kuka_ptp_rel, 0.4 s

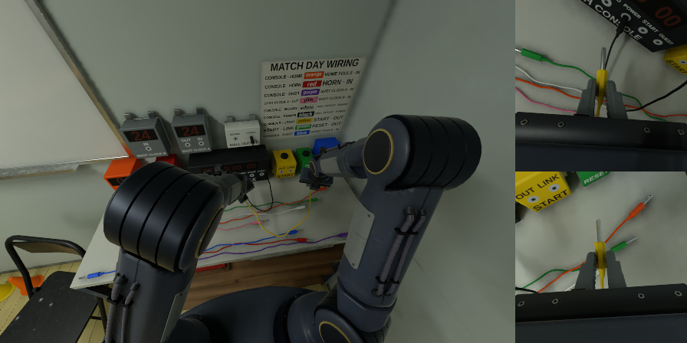R joints -26 27 -42 112 -18 19 26, 498 -311 138, 39 -15 -91, -37 -93 0, 13. L joints -65 49 -43 107 15 15 43, 496 -20 138, 50 -11 -86, 34 -89 31, 13. Torso joints 571. Base. Camera 52 -15 725, 68 -11 -72, -16 -99 0

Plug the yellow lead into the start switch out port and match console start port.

R: PTP_REL {A1 8.53, A2 1.28, A3 13.37, A4 -5.37, A5 1.64, A6 2.13, A7 -14.00}
R: GRIP(0.5)
L: PTP_REL {A1 17.83, A2 -2.95, A3 18.38, A4 -6.68, A5 -3.76, A6 -1.27, A7 -15.85}
L: GRIP(0.5)
